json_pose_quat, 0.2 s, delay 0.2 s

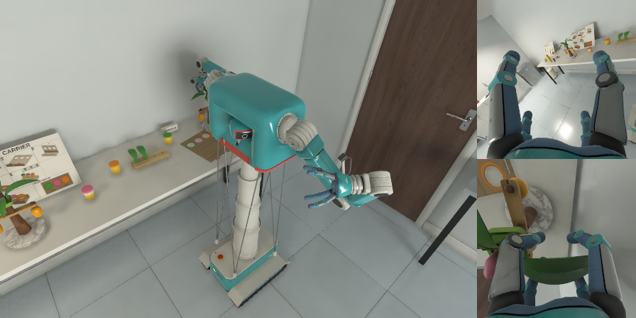R -233 -764 243, -4 -10 -99, -70 -70 10, 47, tips 0 -31 123, 30 0 123, 0 30 123, -30 0 123. L 188 468 522, 72 -69 -13, -66 -73 21, 126, tips 0 73 123, 73 0 123, 0 -73 123, -73 0 123. Base. Camera 786 813 1163, -50 -58 -64, -77 64 2
{"right": {"position": [-0.233, -0.764, 0.243], "rotation": [0.056, 0.923, -0.382, -0.001], "gripper": 0.047, "thumb": [0.000, -0.031, 0.123], "index": [0.030, 0.000, 0.123], "middle": [0.000, 0.030, 0.123], "ring": [-0.030, 0.000, 0.123]}, "left": {"position": [0.188, 0.468, 0.522], "rotation": [0.309, 0.725, -0.204, 0.581], "gripper": 0.126, "thumb": [0.000, 0.073, 0.123], "index": [0.073, 0.000, 0.123], "middle": [0.000, -0.073, 0.123], "ring": [-0.073, 0.000, 0.123]}, "base": [0.000, 0.000, 0.000]}

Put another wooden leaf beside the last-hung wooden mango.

{"right": {"position": [-0.233, -0.764, 0.251], "gripper": 0.066, "thumb": [0.000, -0.040, 0.123], "index": [0.040, 0.000, 0.123], "middle": [0.000, 0.040, 0.123], "ring": [-0.040, 0.000, 0.123]}}
